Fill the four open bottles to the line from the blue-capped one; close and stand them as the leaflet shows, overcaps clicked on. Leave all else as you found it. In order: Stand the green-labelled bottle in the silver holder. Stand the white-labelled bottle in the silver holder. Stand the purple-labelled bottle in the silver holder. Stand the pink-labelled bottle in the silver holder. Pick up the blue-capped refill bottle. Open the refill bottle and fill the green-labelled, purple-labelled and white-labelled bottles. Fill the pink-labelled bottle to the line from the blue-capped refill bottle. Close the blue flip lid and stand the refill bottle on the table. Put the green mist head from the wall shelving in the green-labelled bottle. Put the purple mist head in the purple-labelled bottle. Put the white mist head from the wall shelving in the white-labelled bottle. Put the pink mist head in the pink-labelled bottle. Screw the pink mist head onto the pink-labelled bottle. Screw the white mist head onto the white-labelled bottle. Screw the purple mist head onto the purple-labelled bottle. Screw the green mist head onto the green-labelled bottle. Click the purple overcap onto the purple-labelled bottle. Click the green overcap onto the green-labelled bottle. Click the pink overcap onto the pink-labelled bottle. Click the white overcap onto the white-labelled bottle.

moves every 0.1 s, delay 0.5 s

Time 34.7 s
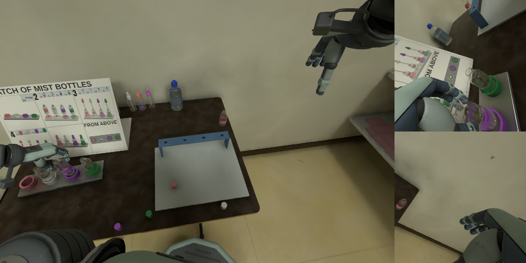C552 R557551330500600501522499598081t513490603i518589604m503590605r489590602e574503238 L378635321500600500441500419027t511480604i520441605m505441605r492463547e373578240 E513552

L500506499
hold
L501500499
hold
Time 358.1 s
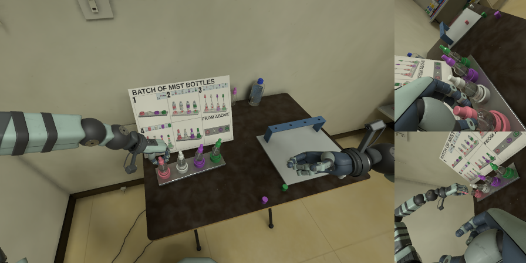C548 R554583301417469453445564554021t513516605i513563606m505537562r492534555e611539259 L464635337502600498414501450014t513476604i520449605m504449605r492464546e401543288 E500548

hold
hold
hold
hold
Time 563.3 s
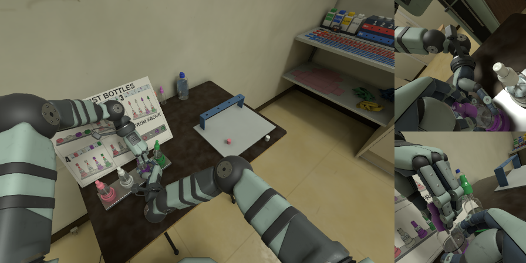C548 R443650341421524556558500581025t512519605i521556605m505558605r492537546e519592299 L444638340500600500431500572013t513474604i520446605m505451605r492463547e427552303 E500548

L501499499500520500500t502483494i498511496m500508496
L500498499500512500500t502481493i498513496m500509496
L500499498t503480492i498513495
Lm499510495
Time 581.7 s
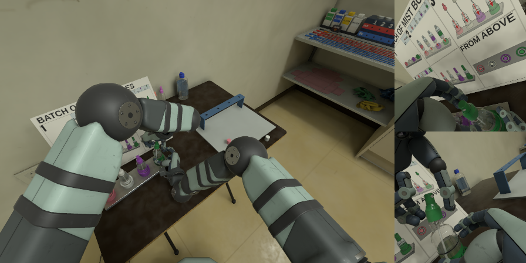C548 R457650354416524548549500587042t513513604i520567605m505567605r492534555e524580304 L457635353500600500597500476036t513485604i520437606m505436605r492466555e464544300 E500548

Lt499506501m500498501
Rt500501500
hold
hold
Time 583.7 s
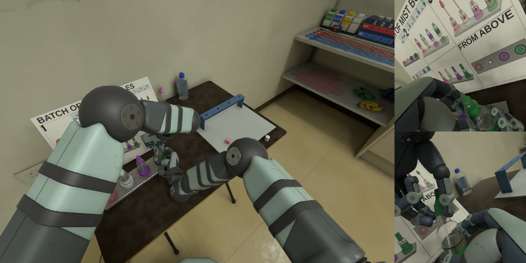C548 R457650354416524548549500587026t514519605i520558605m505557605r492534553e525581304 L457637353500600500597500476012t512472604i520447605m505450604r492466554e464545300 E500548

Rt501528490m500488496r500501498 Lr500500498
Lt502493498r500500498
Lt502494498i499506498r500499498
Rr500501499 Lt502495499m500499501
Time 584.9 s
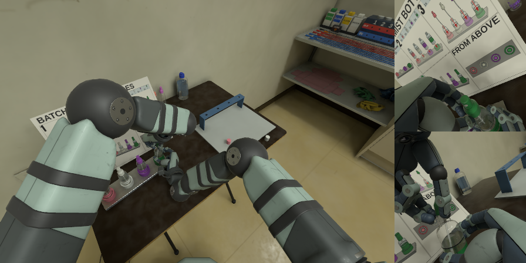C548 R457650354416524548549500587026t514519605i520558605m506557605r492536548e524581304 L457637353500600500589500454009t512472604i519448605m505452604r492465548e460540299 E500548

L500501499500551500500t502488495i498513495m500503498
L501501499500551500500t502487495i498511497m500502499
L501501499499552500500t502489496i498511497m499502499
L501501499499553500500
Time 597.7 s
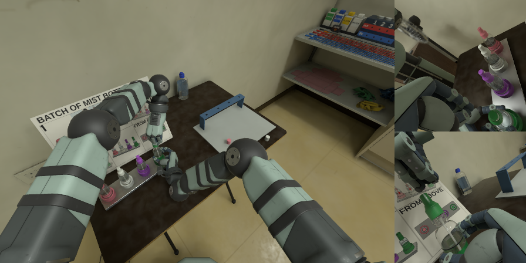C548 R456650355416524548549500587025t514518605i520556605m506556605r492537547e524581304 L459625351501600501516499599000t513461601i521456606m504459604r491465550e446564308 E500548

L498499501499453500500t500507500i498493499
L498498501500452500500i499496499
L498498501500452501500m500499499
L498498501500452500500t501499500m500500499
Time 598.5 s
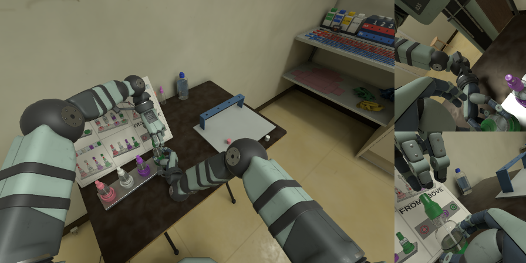C548 R456650354416524548549500587025t514518605i520556605m506556605r492537547e524581304 L458625352500600500430500572043t512489604i520434606m505433606r491466555e430554305 E500548

L501499499501453499500
L501498499501463500500
L501498500501482500500
hold
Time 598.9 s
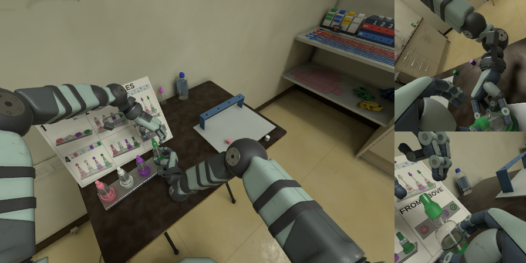C548 R456650355416524548549500587025t514518605i520556605m506556605r492537547e525581304 L457625353499600499400499508042t513488604i520433605m505433605r491466555e418543297 E500548

L500500500500500500500
hold
hold
hold
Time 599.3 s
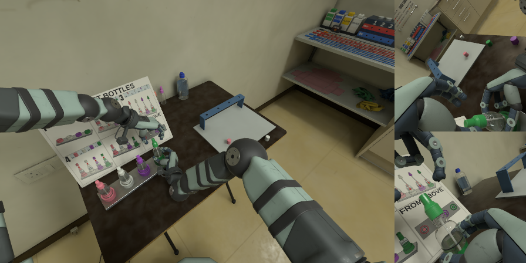C548 R456650355416524548549500587025t514518605i520556605m506556605r492537547e525581304 L457625353500600499416500445042t513488604i520433605m505433605r491466555e412535289 E500548

hold
hold
hold
hold
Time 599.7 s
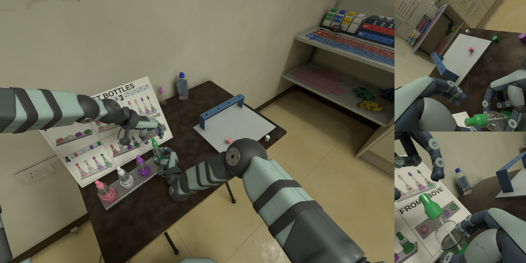C548 R456650355416524548549500587025t514518605i520556605m506556605r492537547e525581304 L457625354501600499418500442042t513488604i520433605m505433605r491466555e411535288 E500548

hold
hold
hold
hold
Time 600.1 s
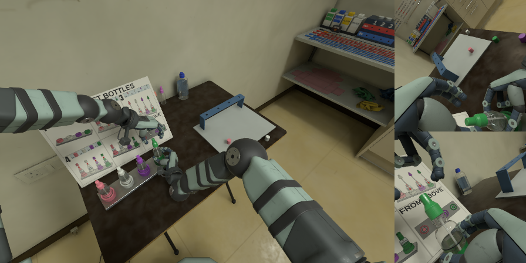C548 R456650355416524548549500587025t514518605i520556605m506556605r492537547e525581304 L457625354501600500418500442042t513488604i520433605m505433605r491466555e411535289 E500548

hold
hold
hold
hold
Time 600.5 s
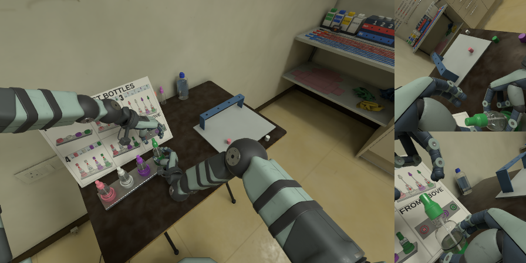C548 R456650355416524548549500587025t514518605i520556605m506556605r492537547e525581304 L457625354501600500418500442042t513488604i520433605m505433605r491466555e411535289 E500548

hold
hold
hold
hold
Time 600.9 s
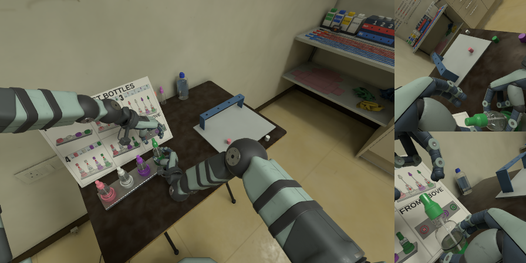C548 R456650355416524548549500587025t514518605i520556605m506556605r492537547e525581304 L457625354501600500418500442042t513488604i520433605m505433605r491466555e411535289 E500548

hold
hold
hold
hold
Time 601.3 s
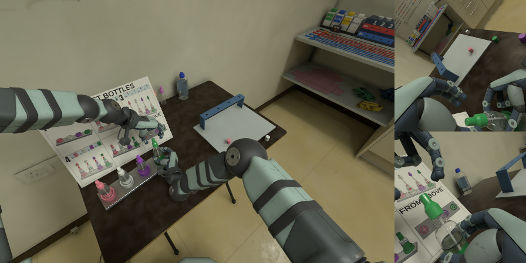C548 R456650355416524548549500587025t514518605i520556605m506556605r492537547e525581304 L457625354501600500418500442042t513488604i520433605m505433605r491466555e411535289 E500548

hold
hold
hold
hold
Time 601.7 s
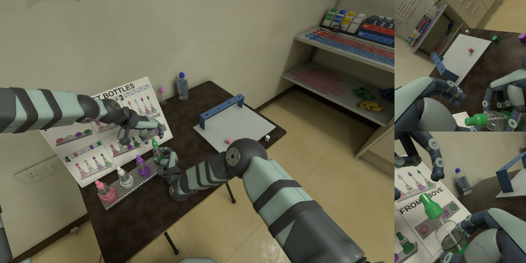C548 R456650355416524548549500587025t514518605i520556605m506556605r492537547e525581304 L457625354501600500418500442042t513488604i520433605m505433605r491466555e411535289 E500548

hold
hold
hold
hold
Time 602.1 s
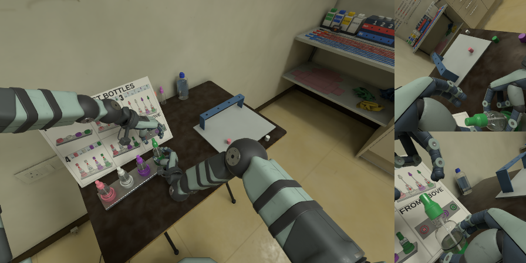C548 R456650355416524548549500587025t514518605i520556605m506556605r492537547e525581304 L457625354501600500418500442042t513488604i520433605m505433605r491466555e411535289 E500548

hold
hold
hold
hold
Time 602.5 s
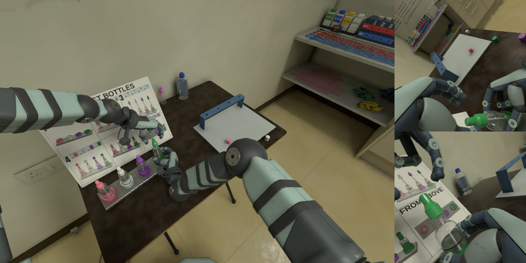C548 R456650355416524548549500587025t514518605i520556605m506556605r492537547e525581304 L457625354501600500418500442042t513488604i520433605m505433605r491466555e411535289 E500548

hold
hold
hold
hold
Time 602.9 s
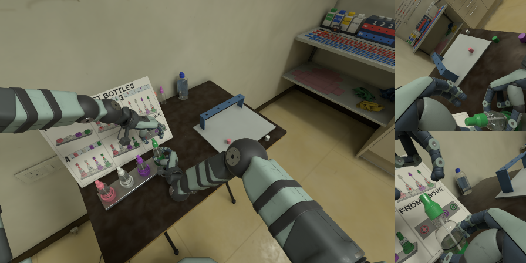C548 R456650355416524548549500587025t514518605i520556605m506556605r492537547e525581304 L457625354501600500418500442042t513488604i520433605m505433605r491466555e411535289 E500548

hold
hold
hold
hold
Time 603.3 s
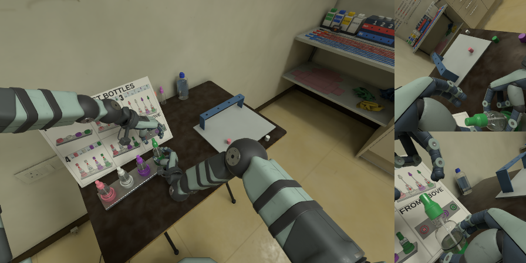C548 R456650355416524548549500587025t514518605i520556605m506556605r492537547e525581304 L457625354501600500418500442042t513488604i520433605m505433605r491466555e411535289 E500548

hold
hold
hold
hold
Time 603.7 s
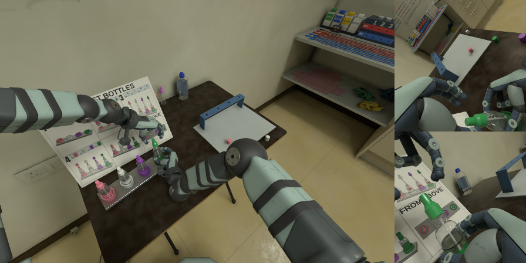C548 R456650355416524548549500587025t514518605i520556605m506556605r492537547e525581304 L457625354501600500418500442042t513488604i520433605m505433605r491466555e411535289 E500548

hold
hold
hold
hold
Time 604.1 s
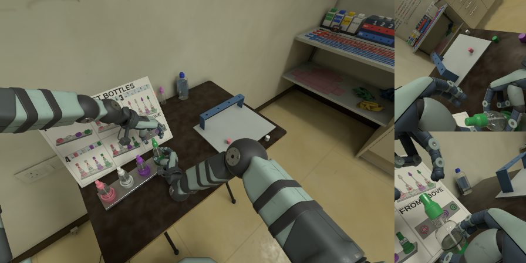C548 R456650355416524548549500587025t514518605i520556605m506556605r492537547e525581304 L457625354501600500418500442042t513488604i520433605m505433605r491466555e411535289 E500548

hold
hold
hold
hold
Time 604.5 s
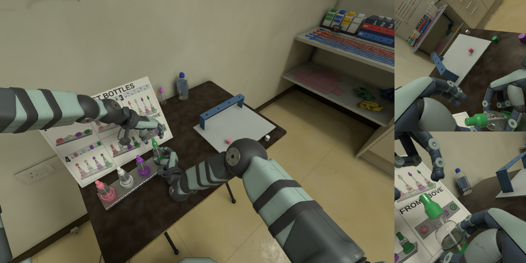C548 R456650355416524548549500587025t514518605i520556605m506556605r492537547e525581304 L457625354501600500418500442042t513488604i520433605m505433605r491466555e411535289 E500548

hold
hold
hold
hold
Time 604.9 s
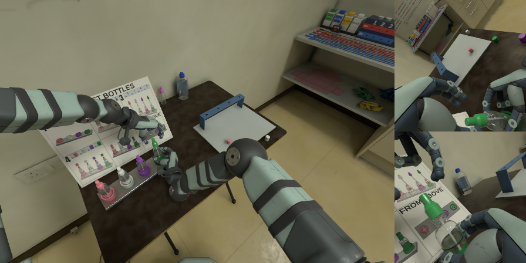C548 R456650355416524548549500587025t514518605i520556605m506556605r492537547e525581304 L457625354501600500418500442042t513488604i520433605m505433605r491466555e411535289 E500548

hold
hold
hold
hold
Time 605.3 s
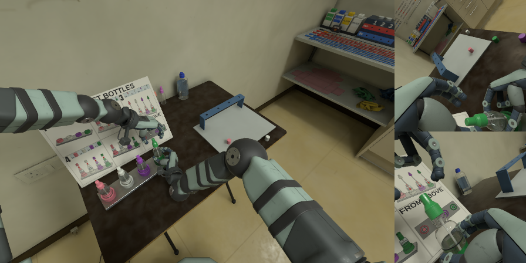C548 R456650355416524548549500587025t514518605i520556605m506556605r492537547e525581304 L457625354501600500418500442042t513488604i520433605m505433605r491466555e411535289 E500548

hold
hold
hold
hold
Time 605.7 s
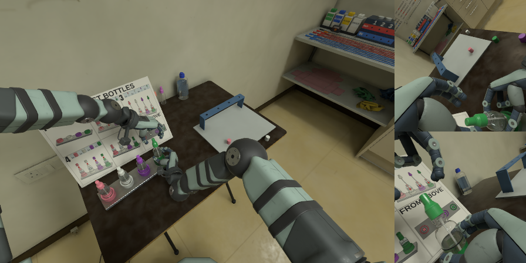C548 R456650355416524548549500587025t514518605i520556605m506556605r492537547e525581304 L457625354501600500418500442042t513488604i520433605m505433605r491466555e411535289 E500548

hold
hold
hold
hold
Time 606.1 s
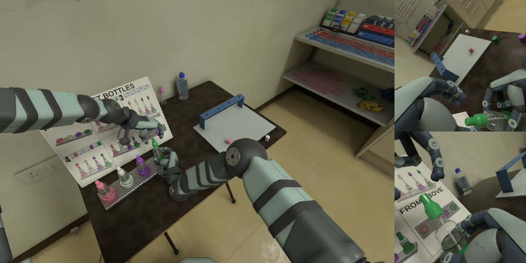C548 R456650355416524548549500587025t514518605i520556605m506556605r492537547e525581304 L457625354501600500418500442042t513488604i520433605m505433605r491466555e411535289 E500548

hold
hold
hold
hold
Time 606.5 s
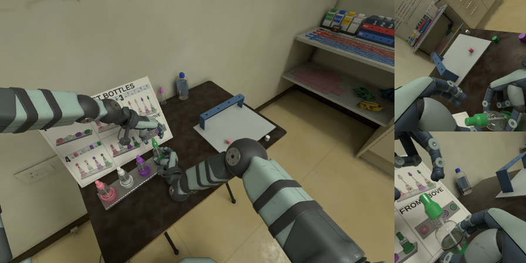C548 R456650355416524548549500587025t514518605i520556605m506556605r492537547e525581304 L457625354501600500418500442042t513488604i520433605m505433605r491466555e411535289 E500548

hold
hold
hold
hold
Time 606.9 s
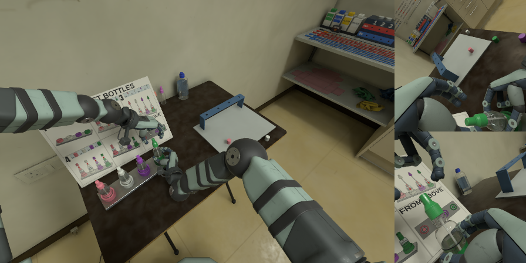C548 R456650355416524548549500587025t514518605i520556605m506556605r492537547e525581304 L457625354501600500418500442042t513488604i520433605m505433605r491466555e411535289 E500548

hold
hold
hold
hold
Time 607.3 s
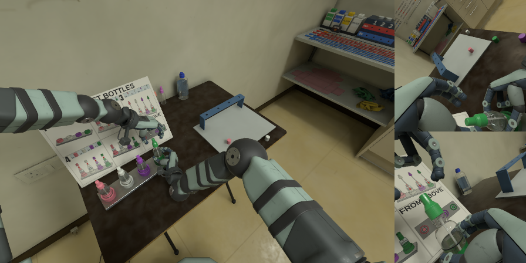C548 R456650355416524548549500587025t514518605i520556605m506556605r492537547e525581304 L457625354501600500418500442042t513488604i520433605m505433605r491466555e411535289 E500548

hold
hold
hold
hold
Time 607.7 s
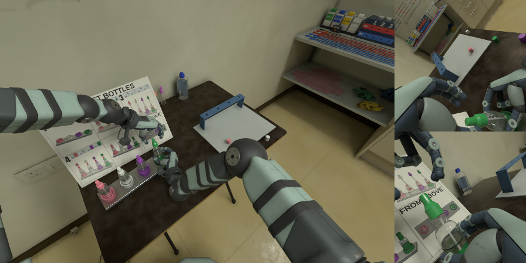C548 R456650355416524548549500587025t514518605i520556605m506556605r492537547e525581304 L457625354501600500418500442042t513488604i520433605m505433605r491466555e411535289 E500548

hold
hold
hold
hold
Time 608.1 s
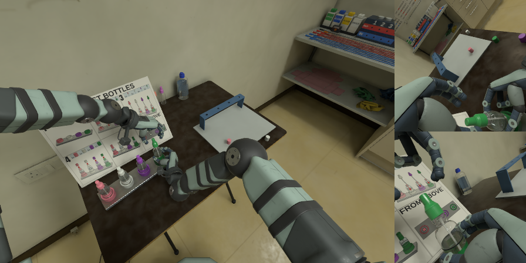C548 R456650355416524548549500587025t514518605i520556605m506556605r492537547e525581304 L457625354501600500418500442042t513488604i520433605m505433605r491466555e411535289 E500548

hold
hold
hold
hold
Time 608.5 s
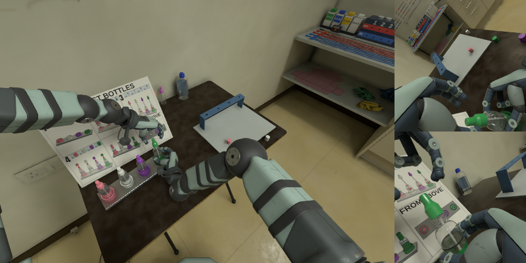C548 R456650355416524548549500587025t514518605i520556605m506556605r492537547e525581304 L457625354501600500418500442042t513488604i520433605m505433605r491466555e411535289 E500548

hold
hold
hold
hold
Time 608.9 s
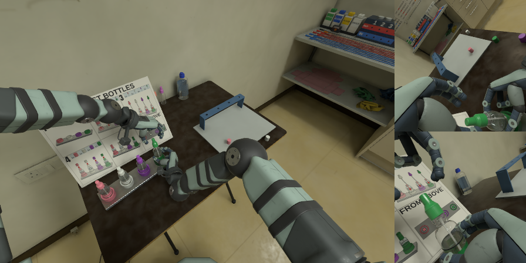C548 R456650355416524548549500587025t514518605i520556605m506556605r492537547e525581304 L457625354501600500418500442042t513488604i520433605m505433605r491466555e411535289 E500548

hold
hold
hold
hold
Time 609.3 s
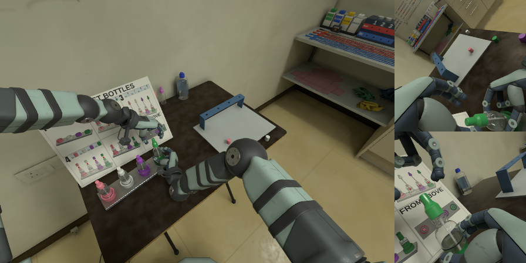C548 R456650355416524548549500587025t514518605i520556605m506556605r492537547e525581304 L457625354501600500418500442042t513488604i520433605m505433605r491466555e411535289 E500548

hold
hold
hold
hold
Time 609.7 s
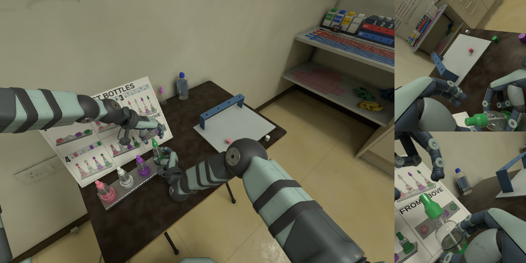C548 R456650355416524548549500587025t514518605i520556605m506556605r492537547e525581304 L457625354501600500418500442042t513488604i520433605m505433605r491466555e411535289 E500548

hold
hold
hold
hold
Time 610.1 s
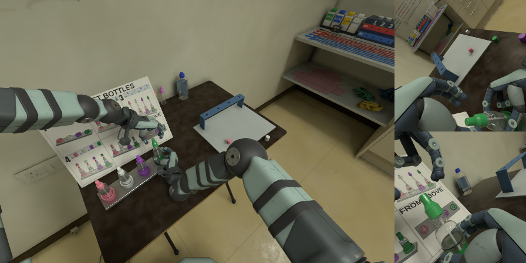C548 R456650355416524548549500587025t514518605i520556605m506556605r492537547e525581304 L457625354501600500418500442042t513488604i520433605m505433605r491466555e411535289 E500548

hold
hold
hold
hold
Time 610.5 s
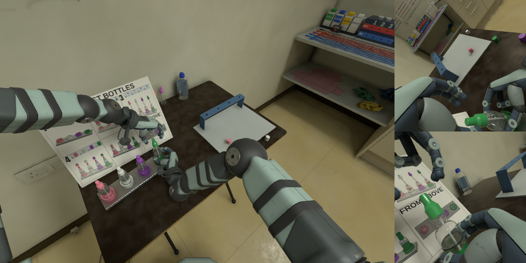C548 R456650355416524548549500587025t514518605i520556605m506556605r492537547e525581304 L457625354501600500418500442042t513488604i520433605m505433605r491466555e411535289 E500548

hold
hold
hold
L499501502495500497500t500497500i500504500m500503500
